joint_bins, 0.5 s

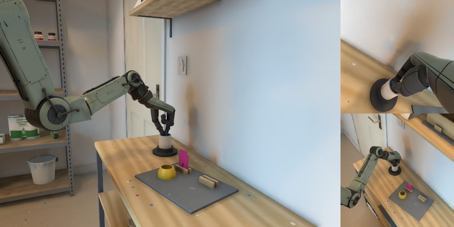R joints -18 13 96 -24 -73 35, 665 121 916, 10 -3 -99, 95 -30 10, 0, tips 19 47 148, 22 65 150, 8 54 76, -14 52 68. Torso joints 730. Camera 68 -763 1201, 57 80 -19, 82 -58 1

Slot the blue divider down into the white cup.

128 129 134 129 122 125 0 127 121 129 127 135 129 128 128 128 128 128 128 128
